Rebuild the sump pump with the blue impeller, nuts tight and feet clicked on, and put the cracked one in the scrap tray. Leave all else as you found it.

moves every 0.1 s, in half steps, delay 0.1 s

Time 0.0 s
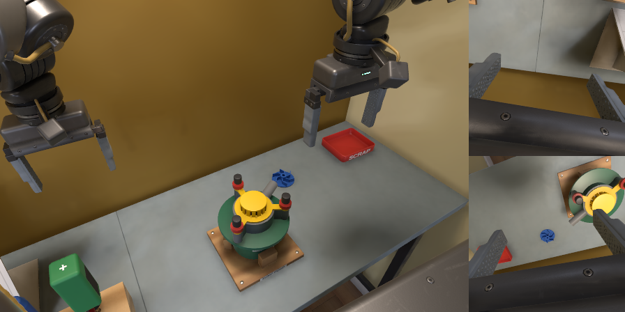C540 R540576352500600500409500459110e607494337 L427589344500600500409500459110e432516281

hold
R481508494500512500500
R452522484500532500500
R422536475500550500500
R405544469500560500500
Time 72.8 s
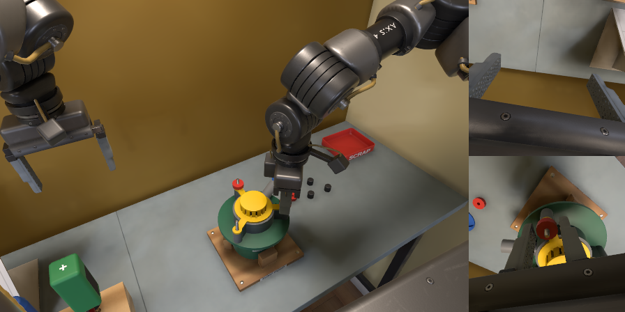C540 R521621352500600500471500404031e576533374 L427589344500600500409500459110e432517281

R501500498
hold
hold
R500500500498452499469
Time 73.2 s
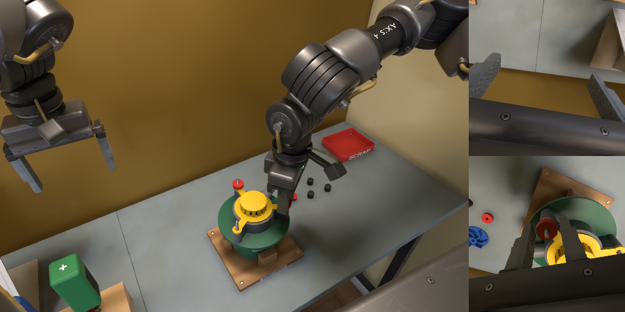C540 R521621352500600500457500410031e576533374 L427589344500600500409500459110e432516281

R500500500498404499500
R500498500500376500500e500482488
R500498500502372501500
R500498500500370500500
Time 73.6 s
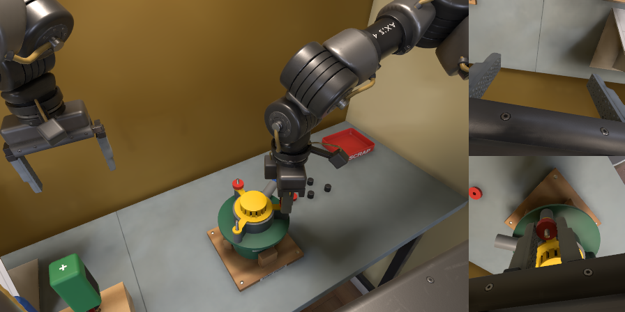C540 R521621352500600499506499400024e576532373 L427589344500600500409500459110e432516281

R500498500500372500500e501482487
R500498500500372500500
R500498500500372500500
R500498500499372502500e502480485
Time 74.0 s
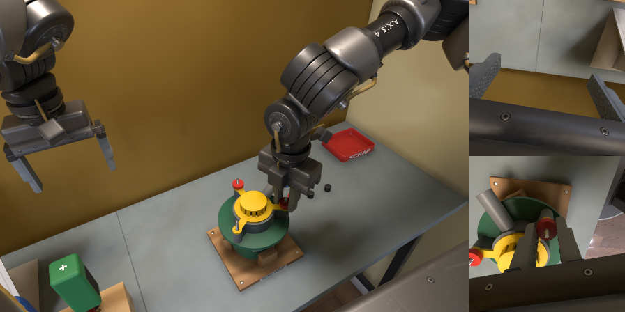C540 R521621352501600500581499441024e576528370 L427589344500600500409500459110e432517281

R500498500499372502500
R500498500499372502500
R500498500499372502500
R500498500499372502500e502482485
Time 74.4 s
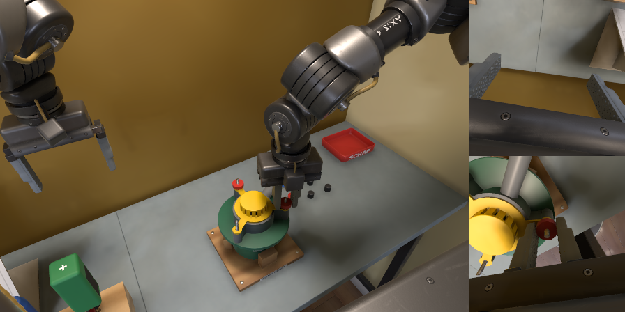C540 R521621352501600500599499513024e576525367 L427589344500600500409500459110e432517281

R500498500499370502500
R500498500499372502500
R500498500499372502500e501482487
R500498500499372502500
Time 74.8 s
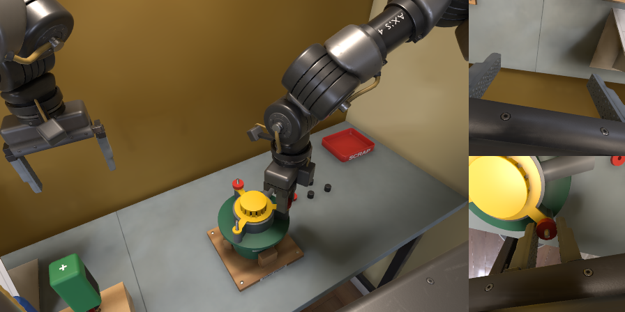C540 R521621352501600500554499584024e575522364 L427589344500600500409500459110e432517281

R500498500499372502500
R500498500500372500500e501484482
R500498500500372500500
R500498500500372500500
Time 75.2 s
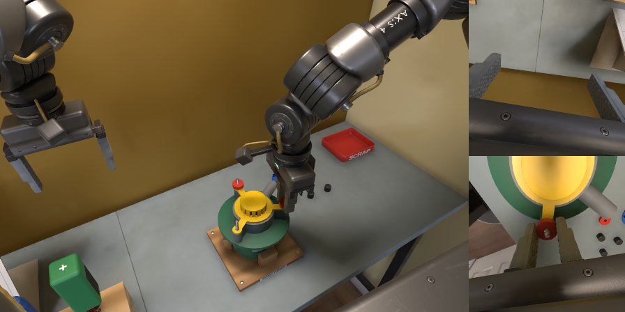C540 R521621352500600500461500592024e575519362 L427589344500600500409500459110e432516281

R500498500500372500500e496482479
R500498500498372499500
R500498500500372500500
R500498500500372500500e496486479
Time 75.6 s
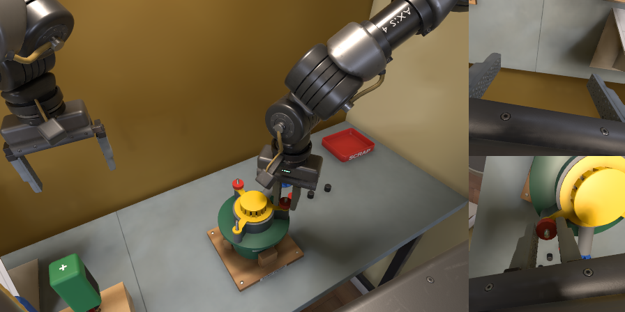C540 R521621352500600500404500528024e574515358 L427589344500600500409500459110e432516281

R500498500500380500500
R500498500500420500500
R500498500500466500500
hold
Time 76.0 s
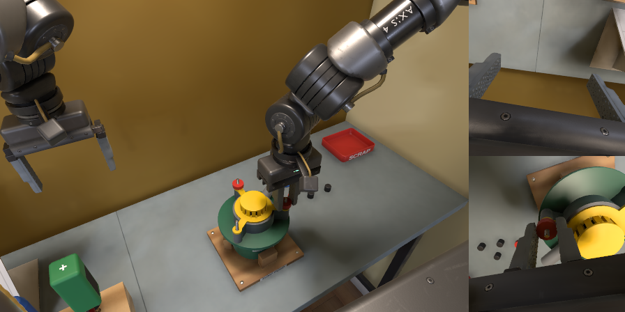C540 R521621352500600500411500455024e574513355 L427589344500600500409500459110e432517281

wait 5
R500496500
hold
hold
R500496500500548500510
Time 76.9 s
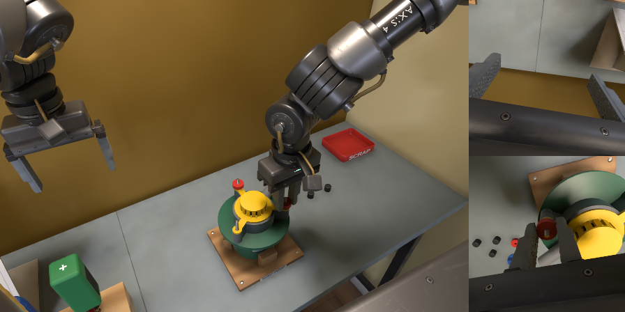C540 R521621352500600500412500452024e574513354 L427589344500600500409500459110e432517281

R500496500500598500507e503506511
R500496500500626500500
R501498498500628500500
R501502498500628500500
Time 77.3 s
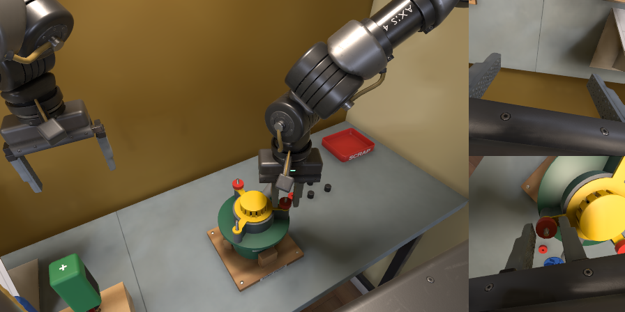C540 R521621352500600500401500512031e574514356 L427589344500600500409500459110e432516281

R500502500500628500500e502514517
R500500500500628500500
R500500500500626500500
R500500500500628500500
